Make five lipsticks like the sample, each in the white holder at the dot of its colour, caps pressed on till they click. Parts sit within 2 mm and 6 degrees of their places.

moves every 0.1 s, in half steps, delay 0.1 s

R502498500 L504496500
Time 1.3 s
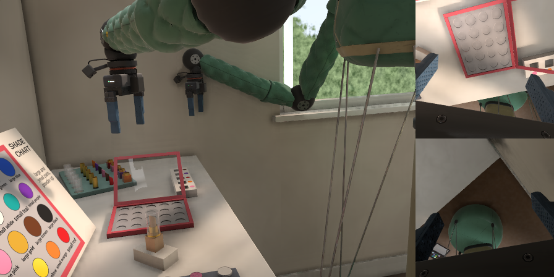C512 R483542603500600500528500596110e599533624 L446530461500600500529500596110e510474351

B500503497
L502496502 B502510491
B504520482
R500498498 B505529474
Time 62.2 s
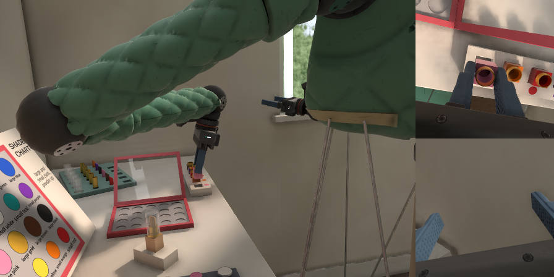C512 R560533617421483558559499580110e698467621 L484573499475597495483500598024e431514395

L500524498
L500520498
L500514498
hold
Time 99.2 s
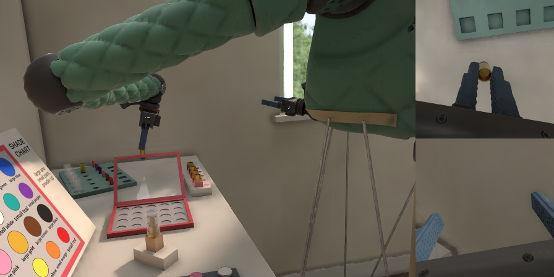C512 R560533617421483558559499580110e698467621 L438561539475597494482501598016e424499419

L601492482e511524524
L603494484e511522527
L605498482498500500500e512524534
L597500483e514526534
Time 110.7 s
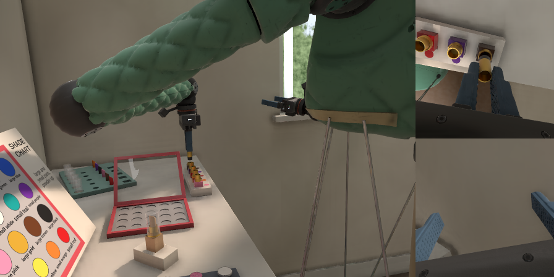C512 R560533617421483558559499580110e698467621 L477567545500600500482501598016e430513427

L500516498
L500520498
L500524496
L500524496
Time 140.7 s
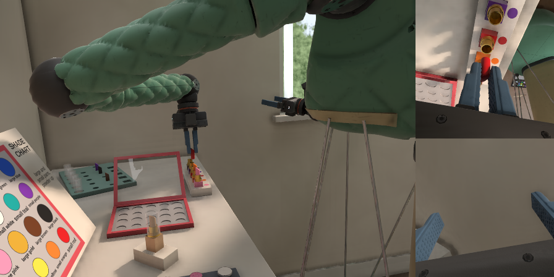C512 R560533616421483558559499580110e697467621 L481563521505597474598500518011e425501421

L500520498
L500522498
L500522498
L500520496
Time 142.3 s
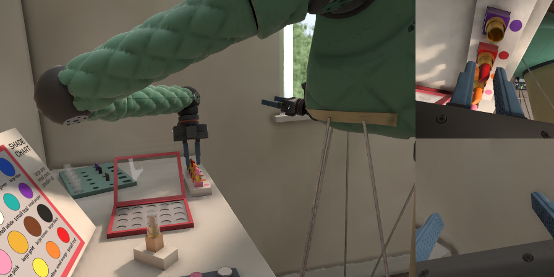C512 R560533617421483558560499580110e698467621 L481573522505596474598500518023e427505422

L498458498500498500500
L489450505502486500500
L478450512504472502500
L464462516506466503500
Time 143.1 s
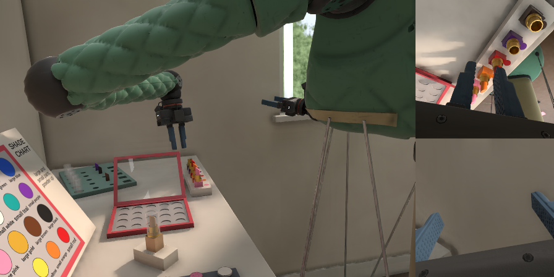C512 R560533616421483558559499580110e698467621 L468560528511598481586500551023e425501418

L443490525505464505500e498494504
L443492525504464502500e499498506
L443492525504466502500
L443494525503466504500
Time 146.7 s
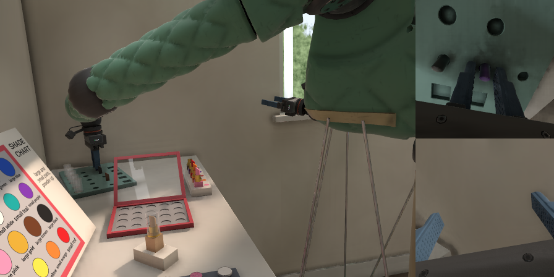C512 R560533617421483558560499580110e697466621 L386584565500600500450501586023e432505449

L500496498500500500485
hold
hold
hold
hold
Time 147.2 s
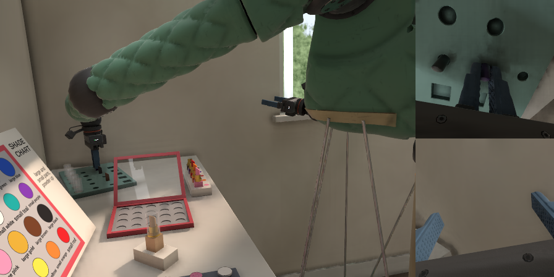C512 R560533617421483558559499580110e697466621 L386584565500600500450501586011e432505449

hold
L502484498
L502470498
L500450498
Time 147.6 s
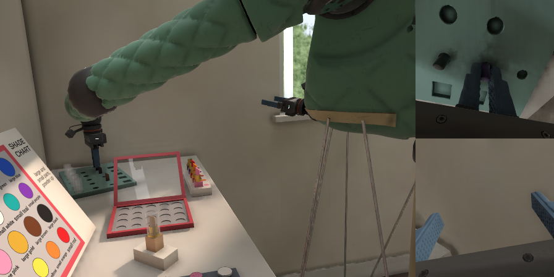C512 R560533617421483558560499580110e697467621 L386582565500600499450501586011e432505449

L500438496
L500442496
L500456496
L500476498
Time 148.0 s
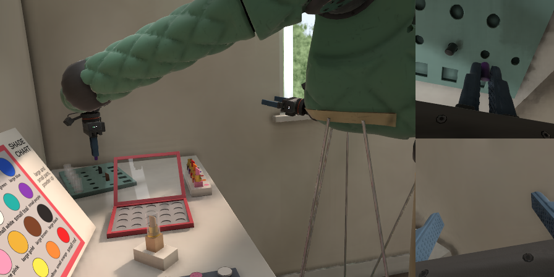C512 R560533616421483558559499580110e697466621 L386571565500600500450500586011e430501447

hold
hold
hold
hold
hold
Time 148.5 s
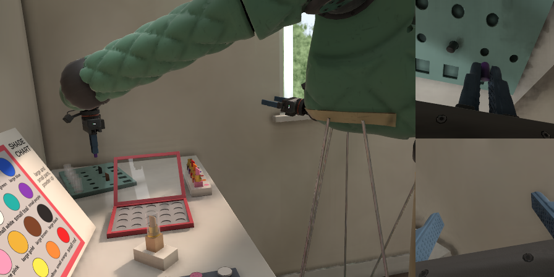C512 R560533617421483558560499580110e697466621 L386569565500600500450501586011e429500447

L502496496
hold
L500496496
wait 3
L523494491500504500500e500498500
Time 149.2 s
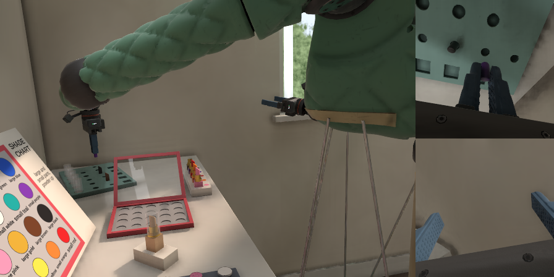C512 R560533617421483558559499580110e697466621 L386569565500600500450501586011e429500446

L547492481500510500500
L570488472502512500500
L589486466500512500500
L595486463500512498500e496510463
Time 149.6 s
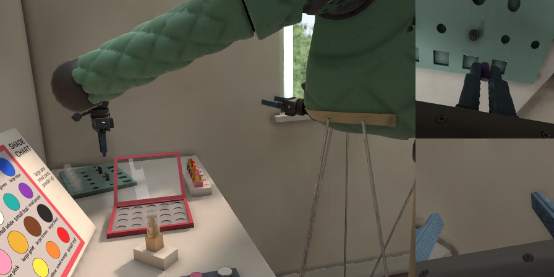C512 R560533617421483558559499580110e697466622 L398568561499600500456500590011e428501439

L599486464500510498500e496508465
L597486463500510498500e498510469
L599488464498512498500e501512474
L597486465498512498500e503512478
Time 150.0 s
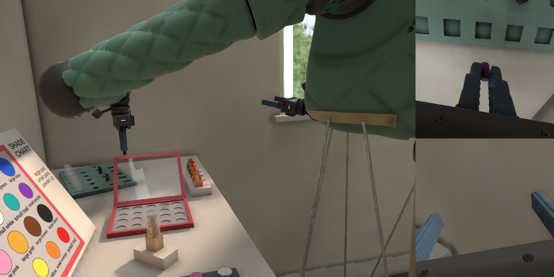C512 R560533617421483558559499580110e697467621 L419565554500600500464500593011e426502428

L599486464500512500500e502512480
L599486464500512500500e502510482
L599486464500510498500e502508486
L599488464500510498500e503510490
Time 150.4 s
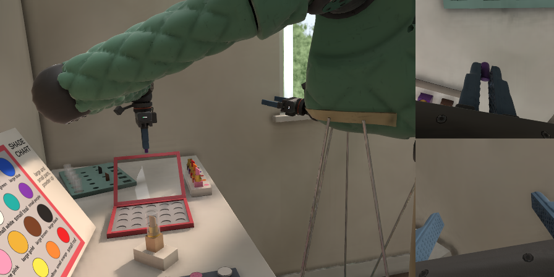C512 R560533617421483558559499580110e698467621 L441562546499600500472500596011e426504421

L599488464498512498500e504512497
L599488464498512498500e504512500
L597488465500510500500e506514503
L593494465500506500500e507518505
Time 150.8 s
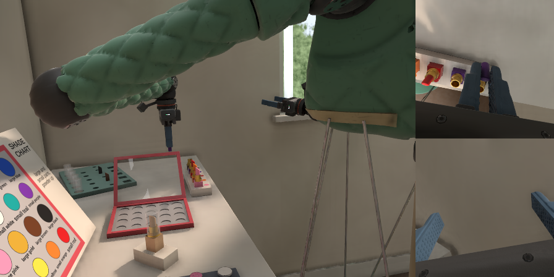C512 R560533617421483558559499580110e697467621 L462560539500600500480500598011e427506418

L587502466e509520507
L559516477
L526520489
L511514495
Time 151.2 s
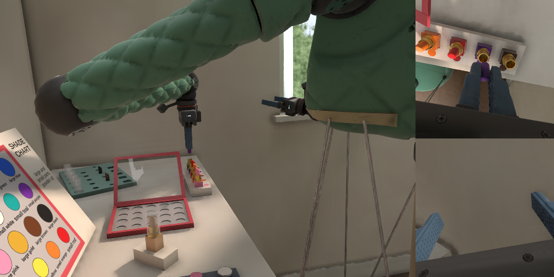C512 R560533616421483558559499580110e697467621 L478562533500600500482500598011e428510417

hold
hold
L500498496
L500500496
L500510498
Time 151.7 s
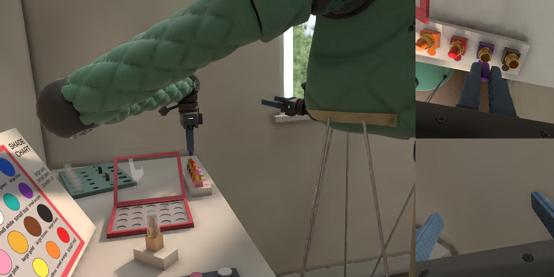C512 R560533617421483558559499580110e697467621 L478564533500600500482500598011e429511417

L498518498
L498522498
L500522498
L500520498
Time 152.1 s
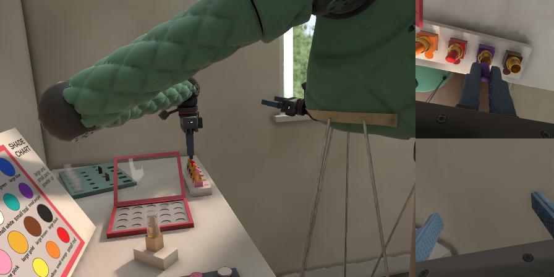C512 R560533617421483558559499580110e698467621 L478568533500600500482500598011e430513417

L500516498
L500516498
L500516496
L500510496
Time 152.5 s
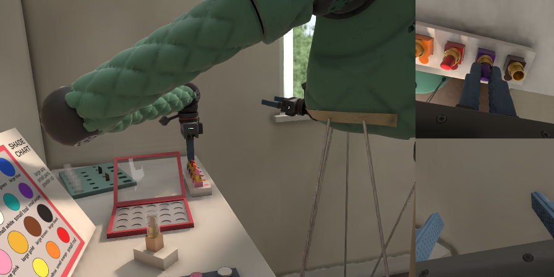C512 R560533617421483558560499580110e698467621 L478572533500600500482500598011e431515416

hold
hold
L500498498500500500512
hold
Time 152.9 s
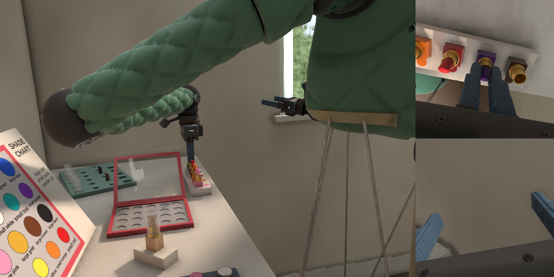C512 R560533617421483558559499580110e698467621 L478574533500600500482500598011e431516416

hold
hold
L500486498
L500468498e493484509
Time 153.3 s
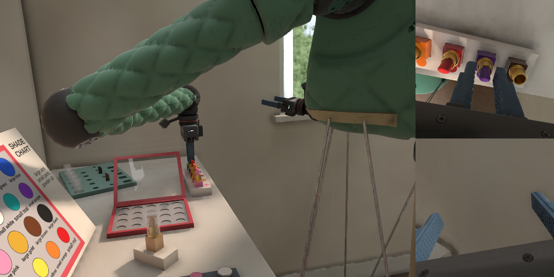C512 R560533617421483558560499580110e698467621 L478574533500600500482500598023e431516416

L496446498500498500500e489474509
L488426497500492500500e487470507
L464428496500488500500e484466498
L430452496500488500500
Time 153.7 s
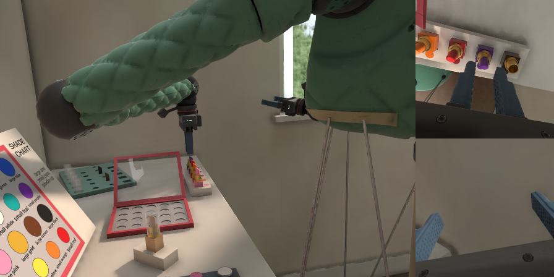C512 R560533617421483558559499580110e698467621 L477563533500600500479500598023e429510417

L404478496500486500500
L396502495500486500500
L396516493500488500500
L396522495500488500500e498494484
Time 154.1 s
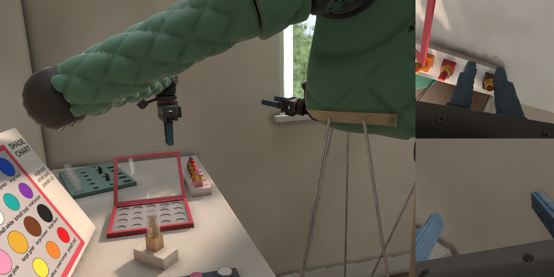C512 R560533616421483558559499580110e698467621 L458558533500600500470500595023e426505411

L398520496500486500500e497492490
L400520496502486502500e499496494
L398520496502488502500e498496498
L398520496500488500500
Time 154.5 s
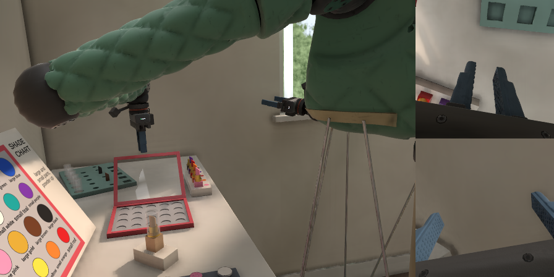C512 R560533617421483558560499580110e698467621 L435563532500600499460501592023e426504406

L398524494500486500500
L404528494502486502500
L422528497502490502500
L452526498
